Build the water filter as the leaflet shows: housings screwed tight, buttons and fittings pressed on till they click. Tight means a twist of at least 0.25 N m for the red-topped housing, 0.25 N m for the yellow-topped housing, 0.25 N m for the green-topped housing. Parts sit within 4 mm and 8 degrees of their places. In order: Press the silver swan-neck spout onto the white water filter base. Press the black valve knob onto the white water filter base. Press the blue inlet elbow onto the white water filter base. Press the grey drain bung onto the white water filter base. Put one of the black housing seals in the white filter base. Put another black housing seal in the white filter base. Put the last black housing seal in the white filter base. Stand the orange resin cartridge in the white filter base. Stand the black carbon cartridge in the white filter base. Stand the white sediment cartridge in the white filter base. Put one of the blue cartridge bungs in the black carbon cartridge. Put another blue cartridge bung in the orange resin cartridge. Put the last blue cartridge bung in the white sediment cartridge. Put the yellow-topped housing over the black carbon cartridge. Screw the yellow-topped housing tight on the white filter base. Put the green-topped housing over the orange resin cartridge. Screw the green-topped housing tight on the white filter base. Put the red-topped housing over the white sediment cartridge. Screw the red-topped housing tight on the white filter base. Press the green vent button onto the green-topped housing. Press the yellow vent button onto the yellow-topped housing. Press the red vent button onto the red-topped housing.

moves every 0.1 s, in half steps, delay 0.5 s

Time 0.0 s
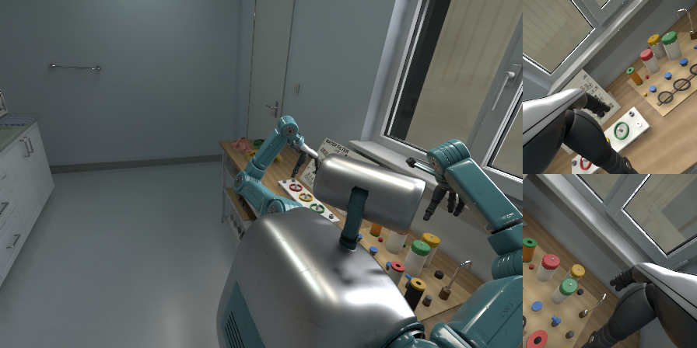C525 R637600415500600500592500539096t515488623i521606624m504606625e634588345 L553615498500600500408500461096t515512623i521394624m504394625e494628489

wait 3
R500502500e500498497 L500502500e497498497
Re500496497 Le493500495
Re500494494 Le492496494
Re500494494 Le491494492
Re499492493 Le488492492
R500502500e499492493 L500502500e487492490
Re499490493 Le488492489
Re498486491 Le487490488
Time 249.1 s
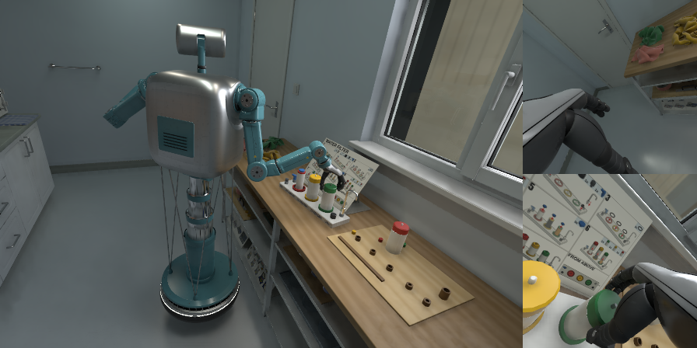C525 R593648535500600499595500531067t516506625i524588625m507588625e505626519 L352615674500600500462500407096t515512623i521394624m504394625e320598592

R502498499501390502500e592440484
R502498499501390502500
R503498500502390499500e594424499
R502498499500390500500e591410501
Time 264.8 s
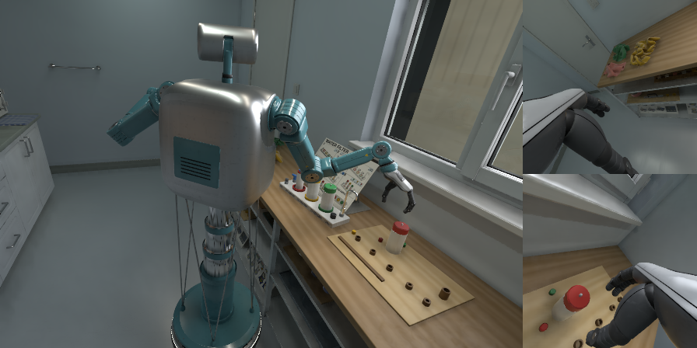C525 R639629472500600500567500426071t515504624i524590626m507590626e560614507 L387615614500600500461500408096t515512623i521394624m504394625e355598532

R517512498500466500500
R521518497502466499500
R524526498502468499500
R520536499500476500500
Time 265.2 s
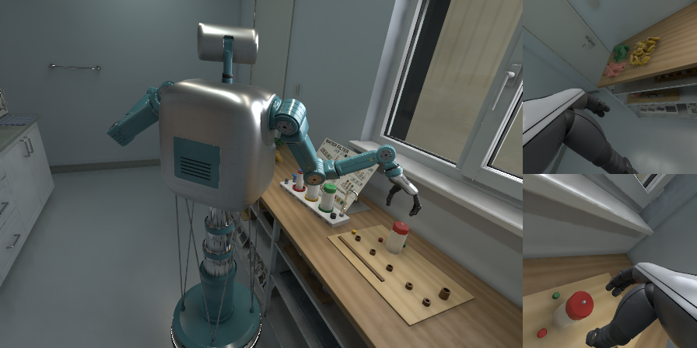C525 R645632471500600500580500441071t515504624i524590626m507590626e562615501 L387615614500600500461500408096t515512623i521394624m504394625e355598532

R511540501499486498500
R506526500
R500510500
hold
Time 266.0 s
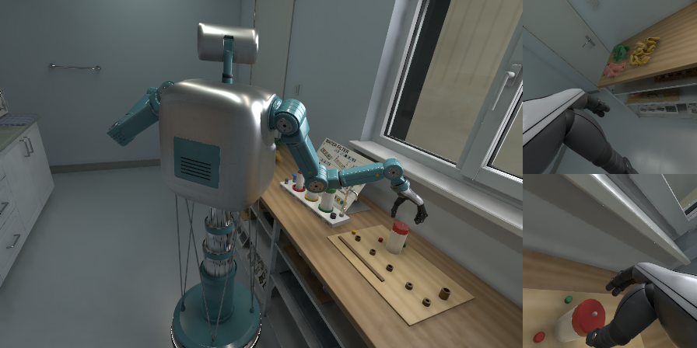C525 R652642471500600500596500471071t515504624i524589626m507590626e563617493 L387615614500600500461500408096t515512623i521394624m504394625e355598532

R498540501
R500532500
R500524500
R500514500
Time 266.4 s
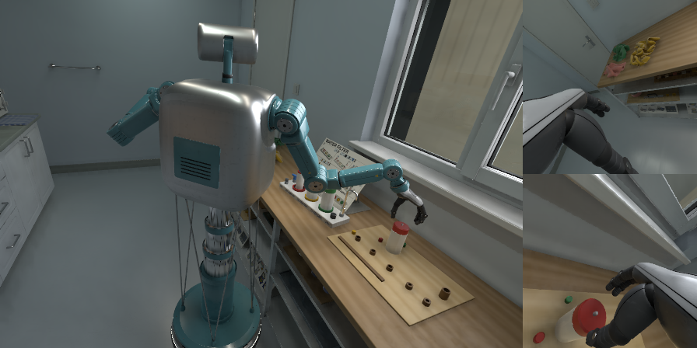C525 R652645471500600500596500471071t515504624i524589626m507590626e561618493 L387615614500600500461500408096t515512623i521394624m504394625e355598532

hold
hold
hold
Rt500506500i500496500m500495500
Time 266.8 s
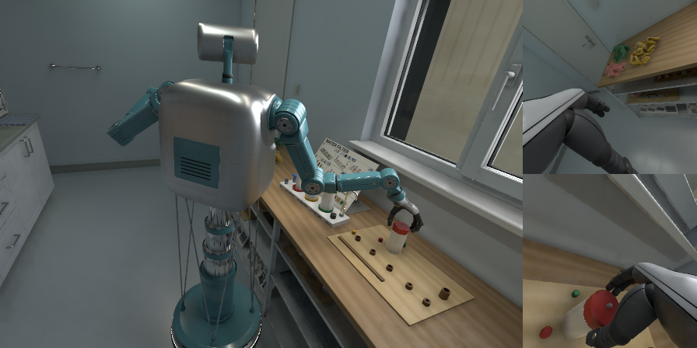C525 R652654471500600500596501472071t515504624i524589626m507590626e559619492 L387615614500600500461500408096t515512623i521394624m504394625e355598532

hold
Rm500495500
Rt500505500i500496500m500495500
Rt500505500i500496500m500495500
Ri500496500m500495500
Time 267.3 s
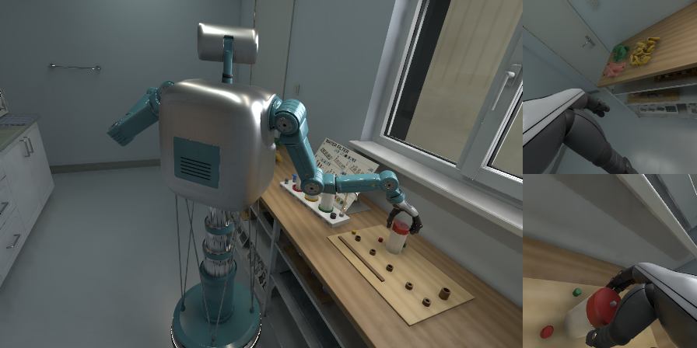C525 R652655471500600500596500472069t515505624i524589626m507589626e559619492 L387615614500600500461500408096t515512623i521394624m504394625e355598532

Rt500499500i500495500m500499500
Rt500501500i500500499
Rt501509500i500497500m500496499
Rt501518498i499494499m500492498
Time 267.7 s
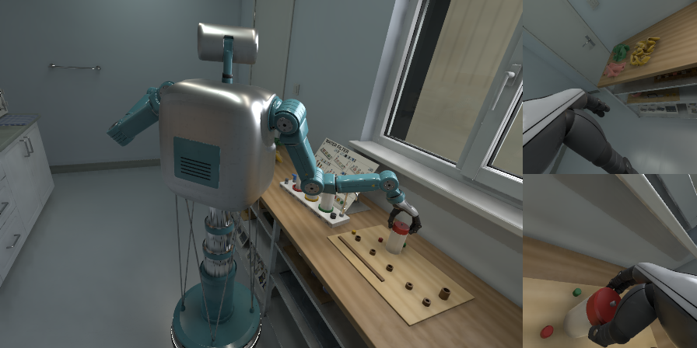C525 R652655471500600500596500472056t515511624i524583626m507583626e559620492 L387615614500600500461500408096t515512623i521394624m504394625e355598532

Rt501523496i499490499m500489497
Rt501521497
Rt501522496i499489499m499487497
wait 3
R497478505502496499500
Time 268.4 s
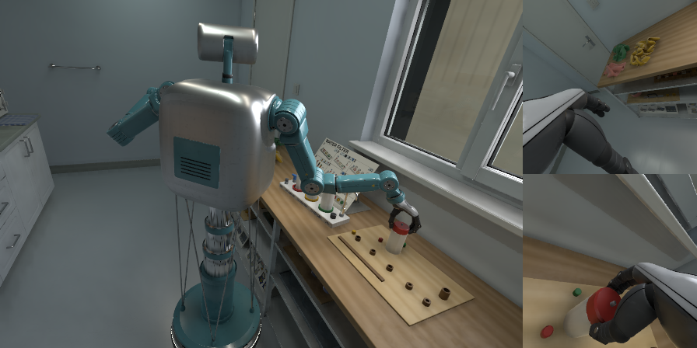C525 R652655471500600500596500472053t515513624i524581625m507581625e559620492 L387615614500600500461500408096t515512623i521394624m504394625e355598532

R493458514502490499500
R486448530500480500500
R479448547498470501500
R474450556500464500500
R474456556500460500500
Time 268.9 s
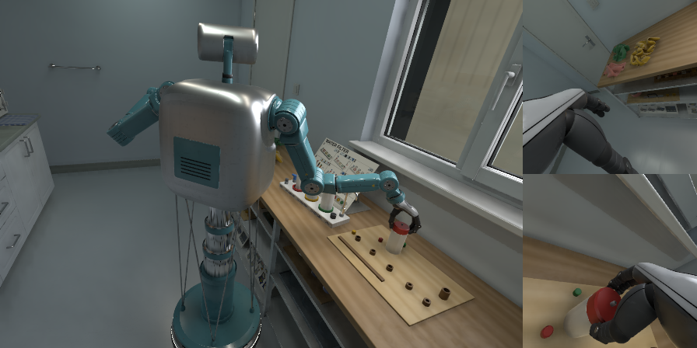C525 R651654471500600500596501472053t515513624i524581625m506581625e559620492 L387615614500600500461500408096t515512623i521394624m504394625e355598532

R473460557501460502500
R473462557501460502500
R473464557500460500500
R474466556500462500500
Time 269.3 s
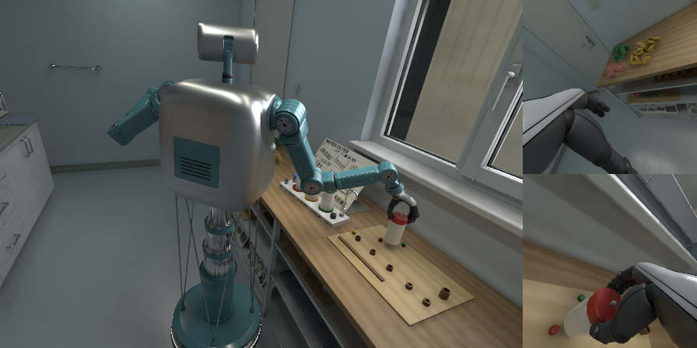C525 R648644479500600500599500489053t515513624i524581625m506581625e558620493 L387615614500600500461500408096t515512623i521394624m504394625e355598532

R474468556501462502500
R476466558501460502500
R476468558500460500500
R474468556500462500500
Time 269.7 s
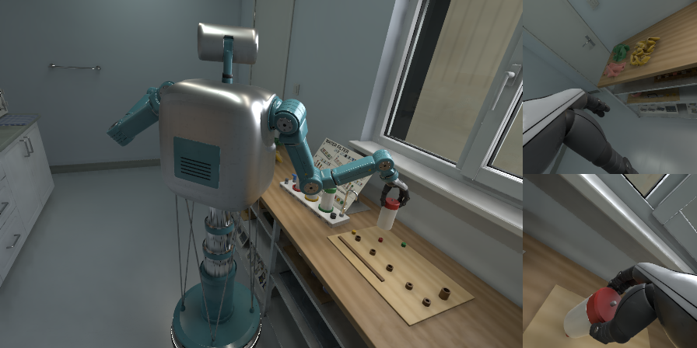C525 R643635491500600500598500518053t515513624i524581625m506581625e557620493 L387615614500600500461500408096t515512623i521394624m504394625e355598532

R474468556501462502500
R474466556501462502500
R474468556500462500500
R474468556500460500500
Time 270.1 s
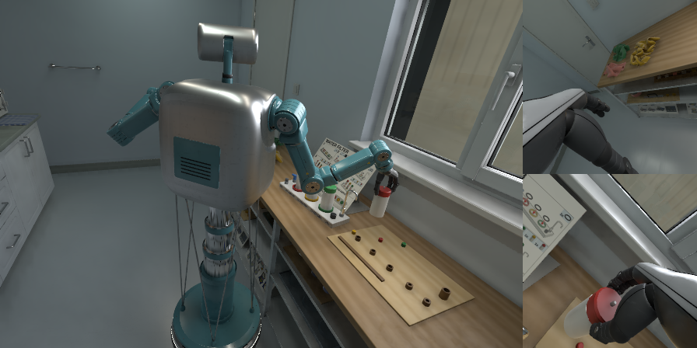C525 R637628503500600500589500546053t515513624i524581625m506581625e559619494 L387615614500600500461500408096t515512623i521394624m504394625e355598532

R474466556501460502500t500522497m501488498
R474468556501462502500
R474468556500462500500
R475470553500462500500e526482499
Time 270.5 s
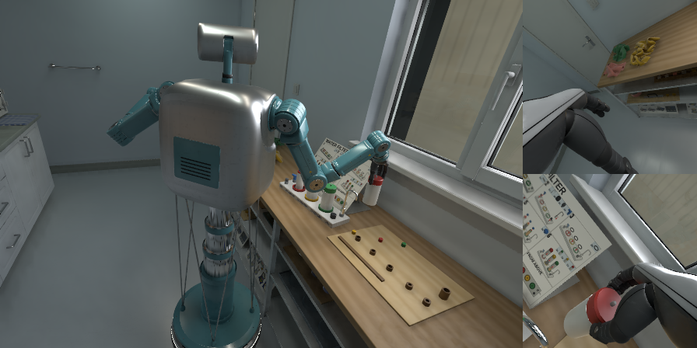C525 R632621515500600500573500569053t515513624i524581625m506581625e562617496 L387615614500600500461500408096t515512623i521394624m504394625e355598532

R472474550501462502500e529486478
R468482546501462502500e526490472
R461492541501462502500e520494477
R457498539501462502500e513498484
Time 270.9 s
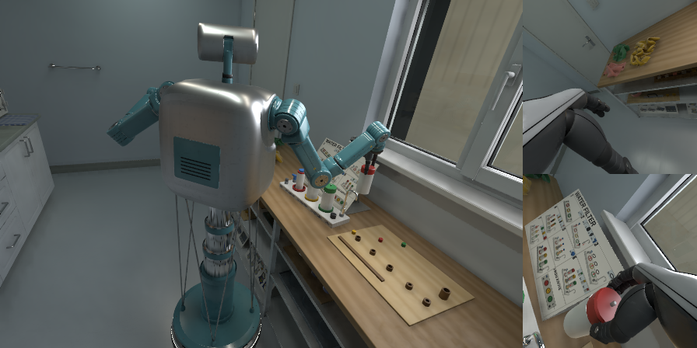C525 R626614528500600499550501587053t514513624i524581625m507581625e566613500 L387615614500600500461500408096t515512623i521394624m504394625e355598532

R455500536500462500500e510496487
R452502536500460500500e511494482
R452502536501460502500e516492479
R452502536501462502500e520488477
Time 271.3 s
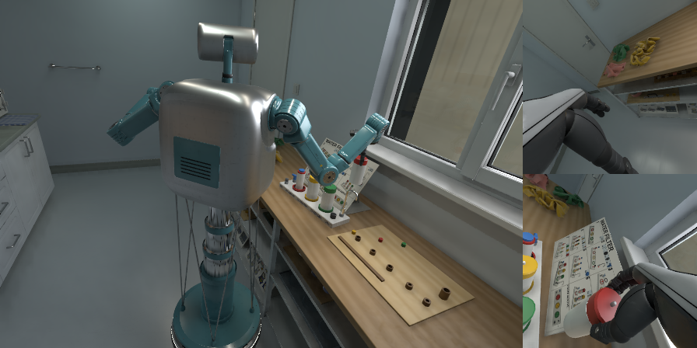C525 R620609538500600499523501597053t514513624i524581625m507581626e572611495 L387615614500600500461500408096t515512623i521394624m504394625e355598532

R452502539501462502500e523486480
R452502539501462502500t502522496e525482486
R450502537501462502500e525478492
R450500537501462502500e523474496
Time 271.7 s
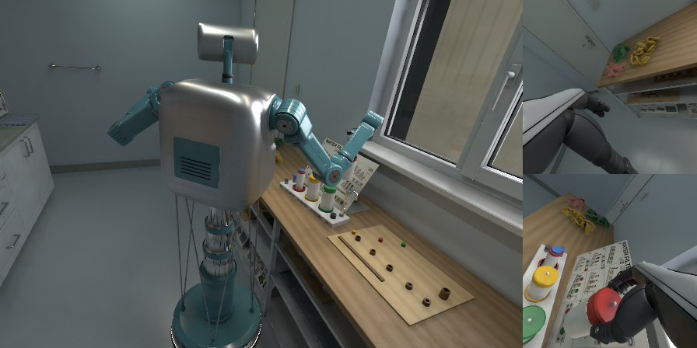C525 R610610546501600499494501600053t514513624i524581625m507581626e574609492 L387615614500600500461500408096t515512623i521394624m504394625e355598532

R452500539501462502500e525470502
R452502539501462502500e523470509
R452502539501462502500e521470516
R452502539503462500500e520468523
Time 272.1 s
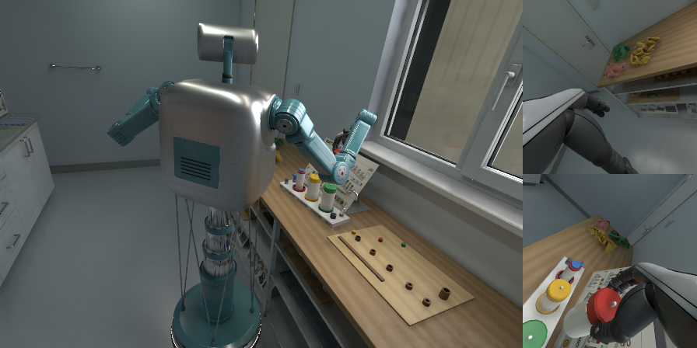C525 R599610554501600499466501594053t514513624i524581625m507581626e579605489 L387615614500600500461500408096t515512623i521394624m504394625e355598532

R450502537500462500500e512472532
R450502537500462500500t503522496m499488497e499480545
R450504540501460502500e496480548
R450506540501460502500e493482551
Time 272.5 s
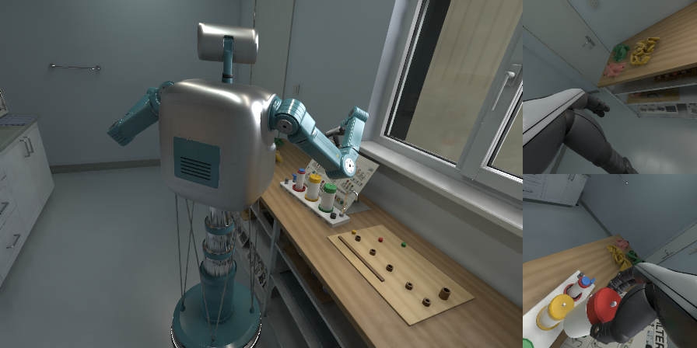C525 R589611563501600499441501580053t514513624i524581625m507581626e585599491 L387615614500600500461500408096t515512623i521394624m504394625e355598532

R450508537500462500500e486488554
R452512536500464500500e483486551
R461520531500470500500e487486537
R471524522500478500500e488492526
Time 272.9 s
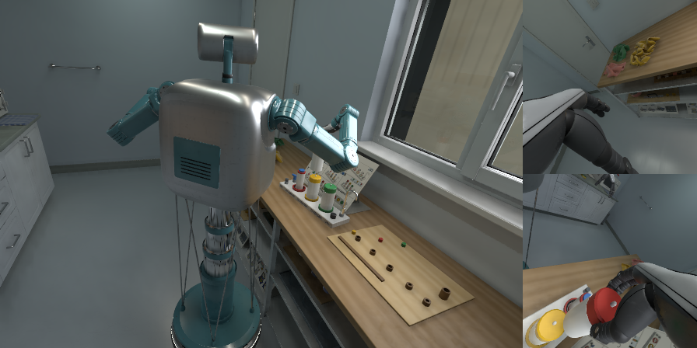C525 R578611571501600499420501560053t515513624i524581625m507581625e586594499 L387615614500600500461500408096t515512623i521394624m504394625e355598532

R484518511503488500500
hold
R500500500500500500500
hold
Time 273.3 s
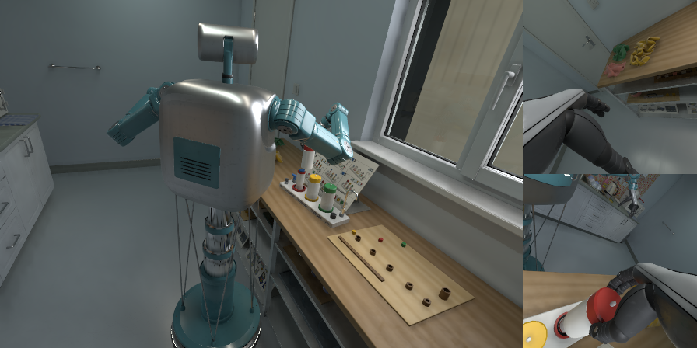C525 R568614579501600499407501536053t515513624i524581625m506581625e583590510 L387615614500600500461500408096t515512623i521394624m504394625e355598532

hold
R503504503
R505516506
R504542505
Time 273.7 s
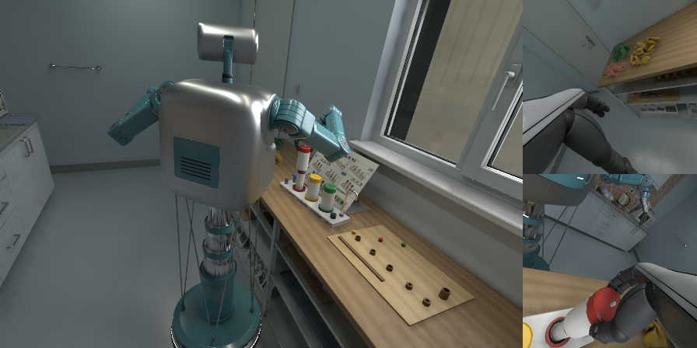C525 R565617581501600500404501528053t515513624i524581625m506581625e582590512 L387615614500600500461500408096t515512623i521394624m504394625e355598532

R501566502
R499576498
R500576500
R500570500t500522496
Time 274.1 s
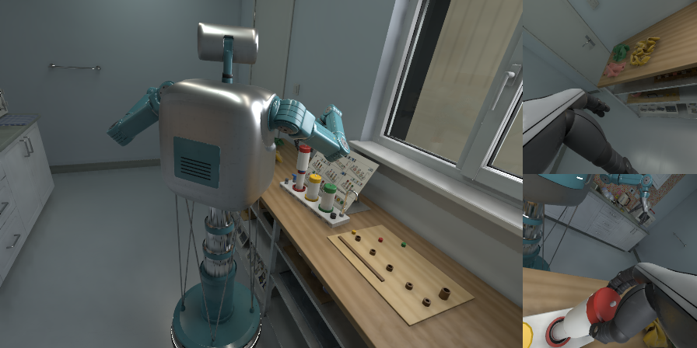C525 R565618582501600500404501528053t516513624i524581625m506581625e581591512 L387615614500600500461500408096t515512623i521394624m504394625e355598532

R500560500
R500546500
R499534498
R500522500
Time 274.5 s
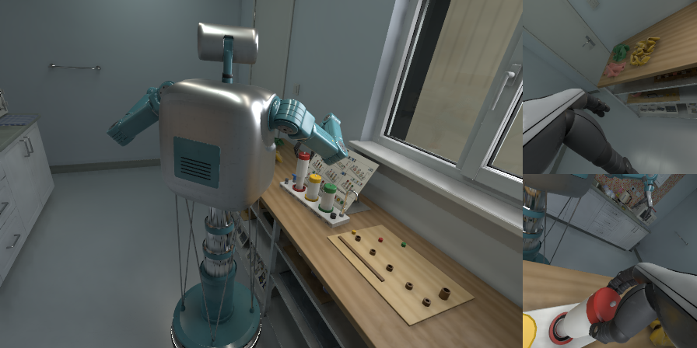C525 R565632582501600500404501528053t516513624i524581625m506581625e579595510 L387615614500600500461500408096t515512623i521394624m504394625e355598532

R500516500
hold
R500504500
hold
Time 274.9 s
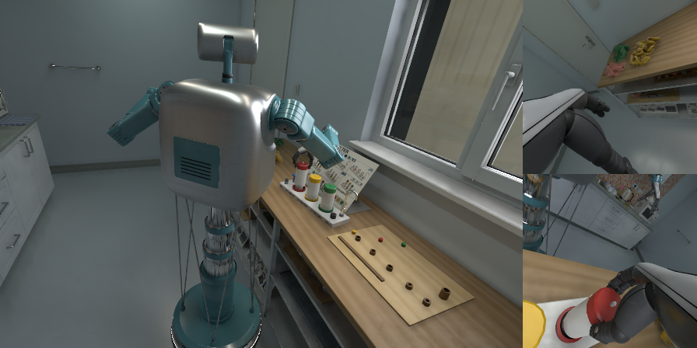C525 R565644582501600500404501529053t515513624i524581625m506581625e576598510 L387615614500600500461500408096t515512623i521394624m504394625e355598532

hold
R500504500499542498500
R500504500499586498500
R500504497500606500500
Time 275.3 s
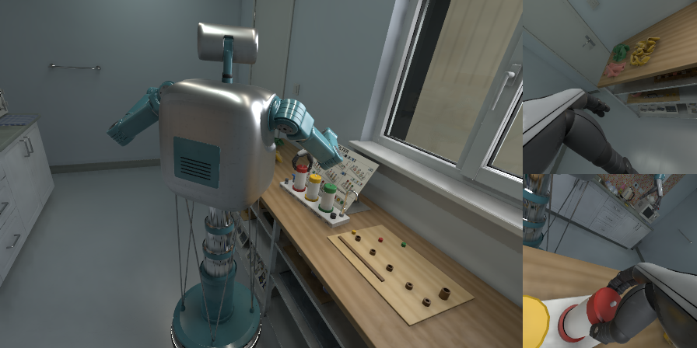C525 R565646582501600500404501529053t515513624i524581625m506581625e576599510 L387615614500600500461500408096t515512623i521394624m504394625e355598532

R500506497500608500500
R499506498500608500500
R498504501500608500500
R498500504502608499500e448548482
R498502504502608499500
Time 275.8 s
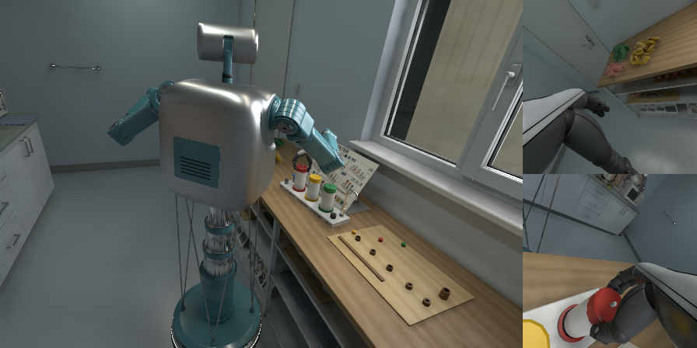C525 R565646582501600499423502563053t514513624i524581625m506581625e577605498 L387615614500600500461500408096t515512623i521394624m504394625e355598532

R500500503502608499500
R500500503499608498500t503523496m500490498
R500500503499608498500
R500500503499608498500e430508566
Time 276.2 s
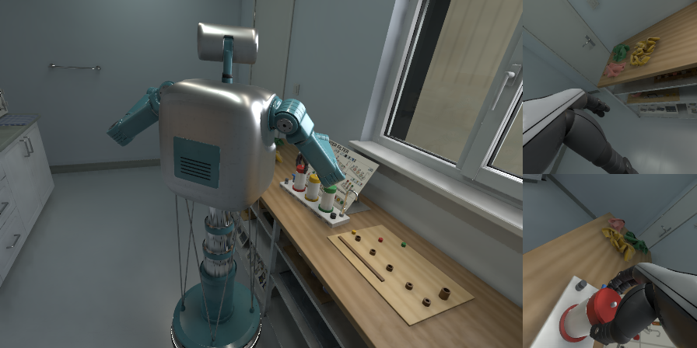C525 R565647582500600498490502599053t514512624i524580625m506580625e571613489 L387615614500600500461500408096t515512623i521394624m504394625e355598532

R500500503500608497500e445494574
R500500503500608497500t504523496i499491499
R500498503500608497500
R500498503499600498500
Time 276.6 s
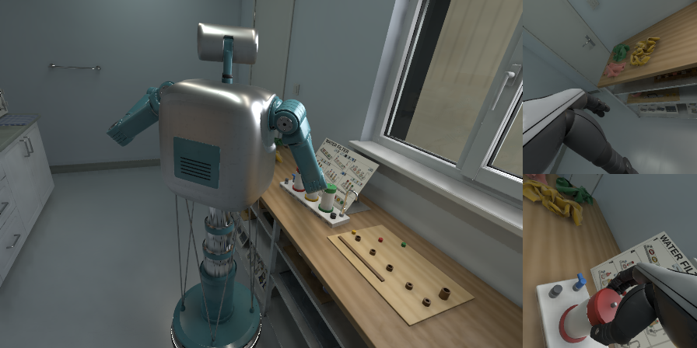C525 R565647582499600498563502577053t513512624i524580625m506580625e554621496 L387615614500600500461500408096t515512623i521394624m504394625e355598532

R500498503499564498500
hold
R500498503502506499500t505523496m500488498
hold
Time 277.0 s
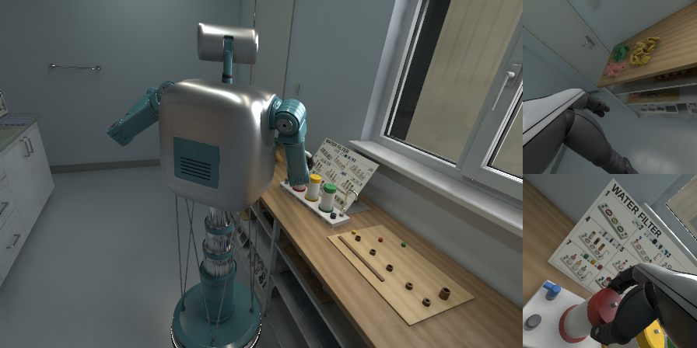C525 R565647582499600499600501510053t513513624i524580625m506581625e541619512 L387615614500600500461500408096t515512623i521394624m504394625e355598532

hold
R500500503500498500500t504517498i499493500m500491499
R500500503500496500500t501506500i500497500m500497500
R500500503501494502500t500499500i500501500m500501500e510500497
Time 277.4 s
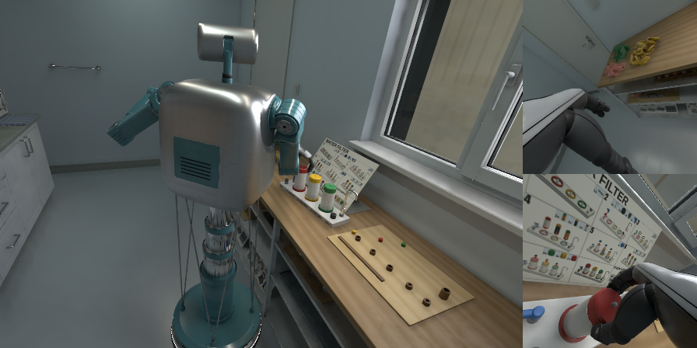C525 R565647582499600499596501472053t513513624i524580625m506581625e537615519 L387615614500600500461500408096t515512623i521394624m504394625e355598532

R500500503501488502500t500499500e516502491
R500500503500454500500t500498500i500501500m500502500
R501500502500416500500t500498500i500502500m500502500
R500500500500396500500t500494500i500505500m500505500
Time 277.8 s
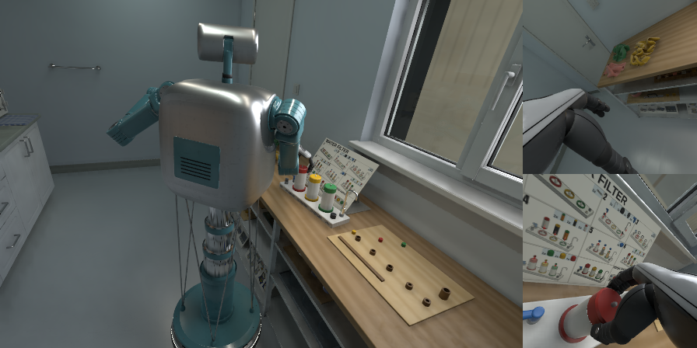C525 R565647582499600499596500472053t514513624i524581625m506582626e537616518 L387615614500600500461500408096t515512623i521394624m504394625e355598532

R500500500501394502500t501495500e574514418
R500500500501394502500m500502500
R502500499501392502500t501499500
R500500497501392502500t501500500
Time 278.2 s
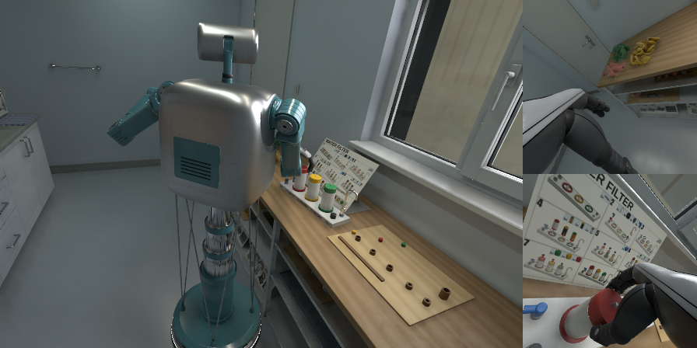C525 R565647583499600499600501496058t513511624i524583625m506584626e543619511 L387615614500600500461500408096t515512623i521394624m504394625e355598532

R502498499501394502500
R501498502500394503500
R501498502500394503500
R503498500501394504500
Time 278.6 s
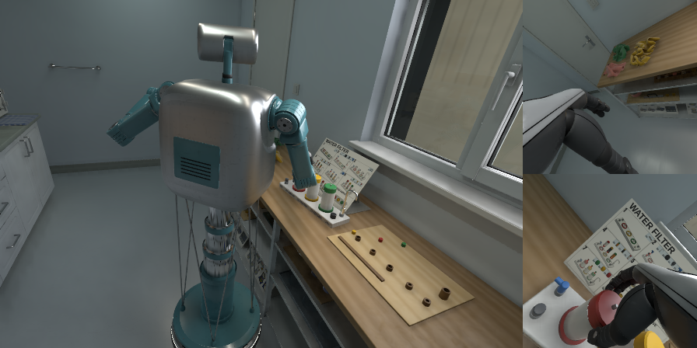C525 R565647583500600499573501568067t514506624i524587625m506588626e558619495 L387615614500600500461500408096t515512623i521394624m504394625e355599532

R504498499501394504500
R504498502500394503500
R503498503500394503500
R501498502500394503500
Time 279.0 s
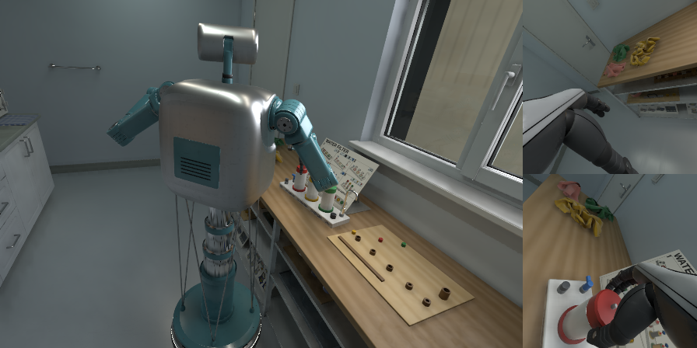C525 R565647582501600499503501600067t515506624i524587625m506588626e575610489 L387615614500600500461500408096t515512623i521394624m504394625e355598532

R500498500501392502500
R500498500501392502500
R500498503500394500500
R500498503499394498500
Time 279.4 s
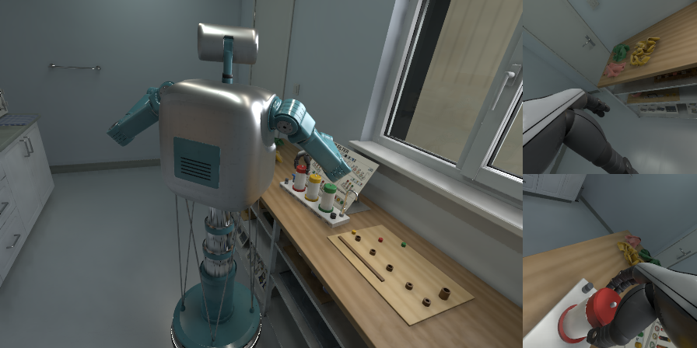C525 R565647582501600499432501573067t515506624i524587625m506588626e580601499 L387615614500600500461500408096t515512623i521394624m504394625e355598532

R500496500499400498500
R502496499499436498500
hold
hold
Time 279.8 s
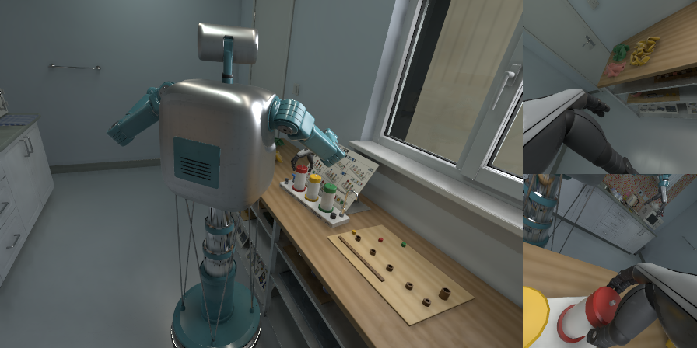C525 R565647582499600501400499503067t515506624i524587625m506588626e574592520 L387615614500600500461500408096t515512623i521394624m504394625e355598532

hold
R498500501t500504500i500497500m500497499
R498500501500504500500t500506500i500495500m500495499
Rt500506500i500495500m500495500
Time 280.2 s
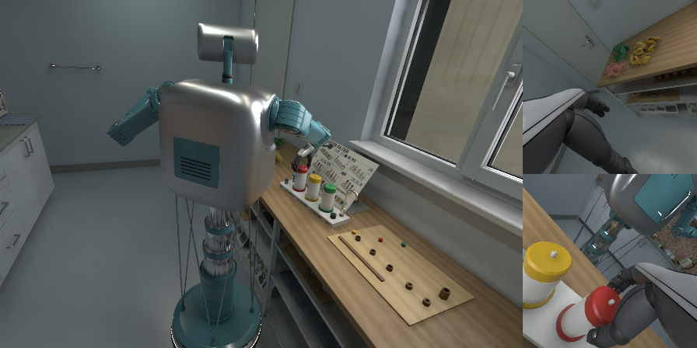C525 R565647583499600500415499448067t515506624i524587625m506588626e565583534 L387615614500600500461500408096t515512623i521394624m504394625e355598532

R502500499500504500500t500506500i500495500m500495500
R500500500499506498500t500500501i500499500m500499500
R500500500500512500500t501509500i500495500m500496500
R501502502502546499500t502523497i499489499m500490498
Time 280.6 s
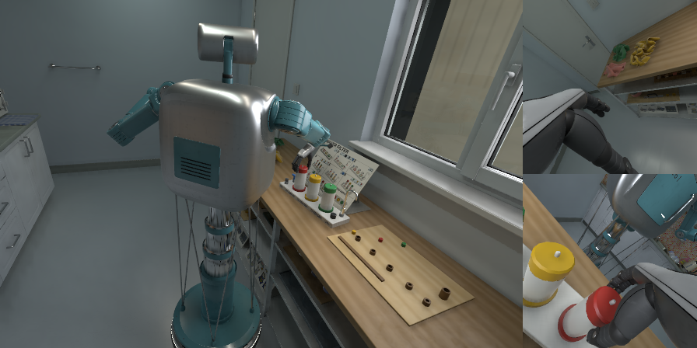C525 R565647583499600500414500448063t515508624i524586625m506586625e565583534 L387615614500600500461500408096t515512623i521394624m504394625e355598532

R503502500502584499500t503535491i498483497m500484496
R502502499501604502500t502531493i498484498
R500502497501608502500t502529493i498483498m500486497
R499502498500606500500t502524495i499486499m500488498
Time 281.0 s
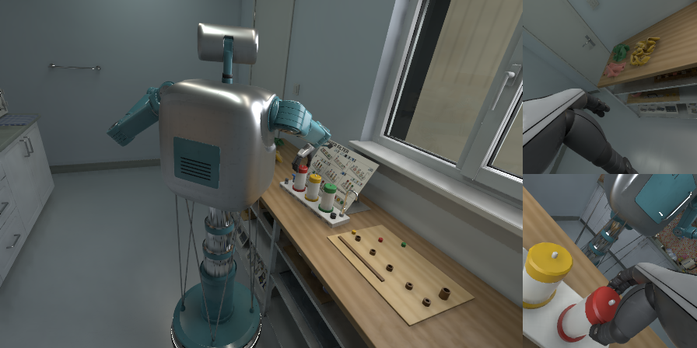C525 R565647583500600500412500452057t515511625i524583625m506583625e566584533 L387615614500600500461500408096t515512623i521394624m504394625e355598532

R499502498503606500500t502519497i499489499m500491499e526536396
R499502498503608500500t503515498i499492499m500494499
R499502498503608500500t503512499i498494500m500496500
R497502500501606502500t503509499i498495500m500497500
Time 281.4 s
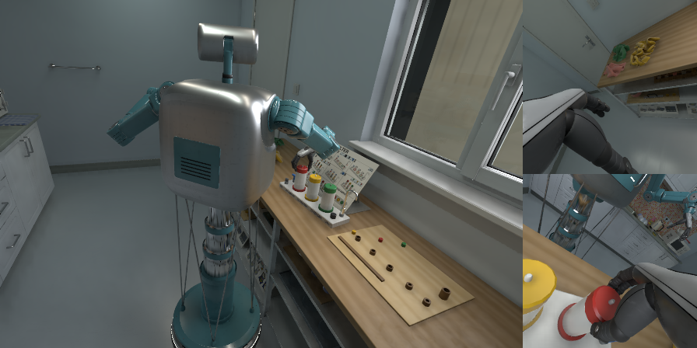C525 R566647583500600500401500510052t514515624i524582625m506581625e577596512 L388615614500600500461500408096t515512623i521394624m504394625e355599532

R494502500503606500500t502509499e472540458
R494502500502606499500t502511499m501496499
R496502501502606499500t503515498i500493499m501495499
R497500503502608499500t504517498i500492499m501494499
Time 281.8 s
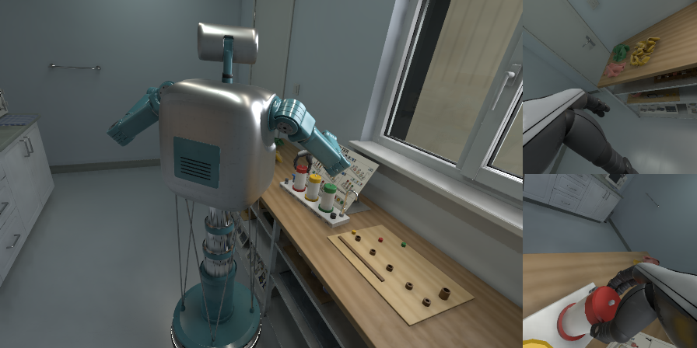C525 R566647582502600500437501578053t514513624i525582625m506580625e581602493 L387615614500600500461500408096t515512623i521394624m504394625e355598532

R494500502502608499500t504518498m500494499
R495500504502608499500t504517498
R495500504502608499500t504516498i499493500
R495500504502608499500
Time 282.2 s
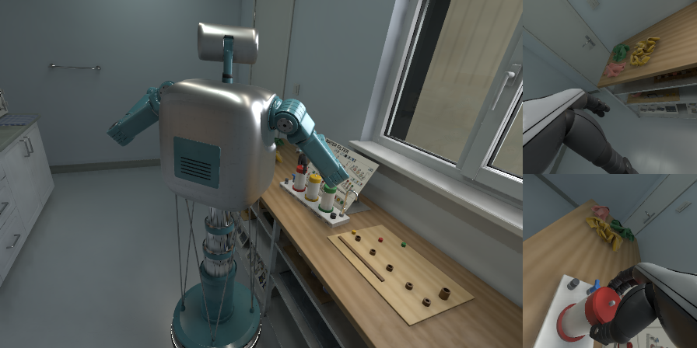C525 R566647582502600500510500600054t514512624i523581625m506580625e573612488 L388615614500600500461500408096t515512623i521394624m504394625e355598532

R495498507500606497500
R495498507500606497500t506515498i499494499m500495499
R498498507500600497500
R498498507500564497500e450476559
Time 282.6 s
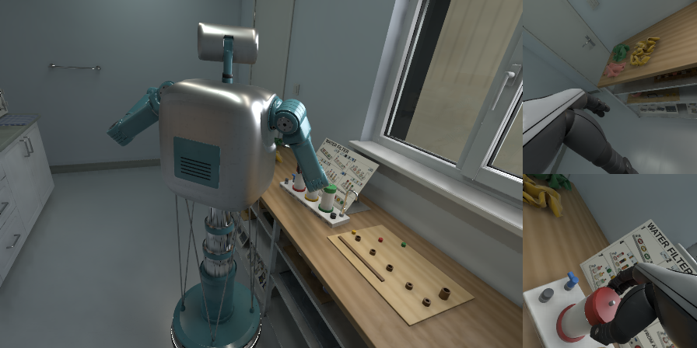C525 R566647581501600499578500563053t513512624i524581625m506580625e555620498 L387615613500600500461500408096t515512623i521394624m504394625e355598532

R498498507
hold
Rt506516499i499492500
R501500502500500500500
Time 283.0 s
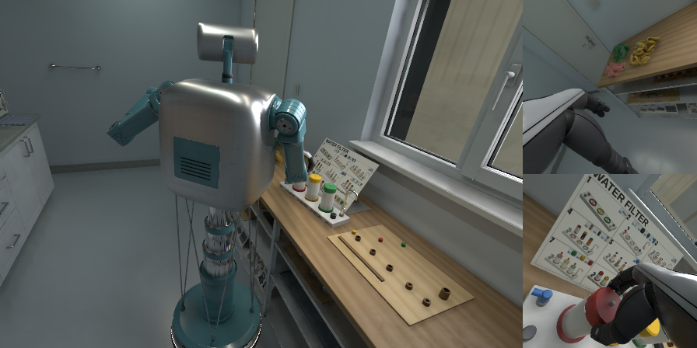C525 R565647581500600499600499490053t513512624i524581625m505580625e539617515 L387615614500600500461500408096t515512623i521394624m504394625e355598532

hold
hold
hold
R500500506499498498500t504514498i499493499
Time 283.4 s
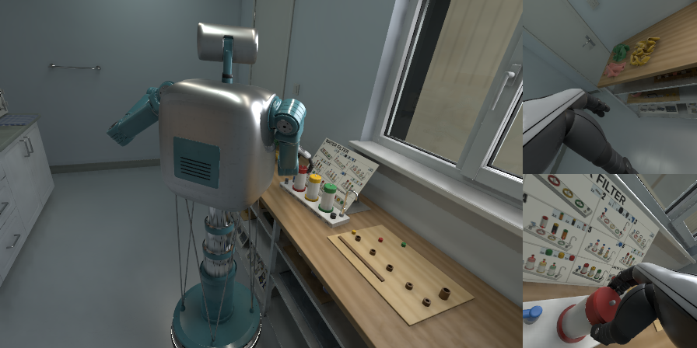C525 R565647581501600499596499472053t513513624i524582625m505581625e536616518 L387615613500600500461500408096t515512623i521394624m504394625e355598532

R499498508499496498500t502506500i500497500m500498500
R499498508500494500500t500499500i500501500m500501500e510498502
R501498507500486500500i500501500m500501500e516502494
R502500506500450500500t501498500i500502500m500501500
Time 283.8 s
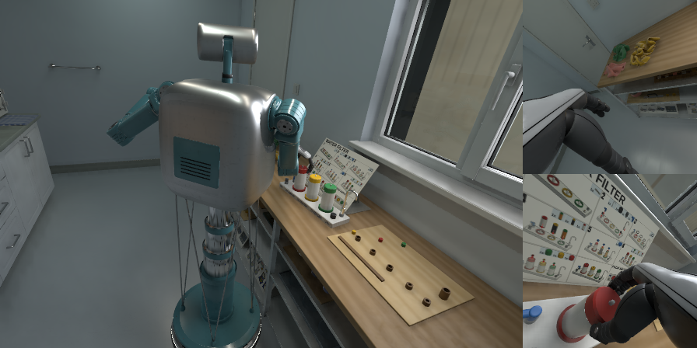C525 R565647581501600499596499471053t515513624i523582626m505580625e536616518 L387615614500600500461500408096t515512623i521394624m504394625e355598532

R501500504498410501500t501498500i500502500m500502500
R501500502498392501500t501495500i500505500m500504500e569522415
R501500502498388501500t500495500i500503500m501505500
R501502502498386501500t500496500
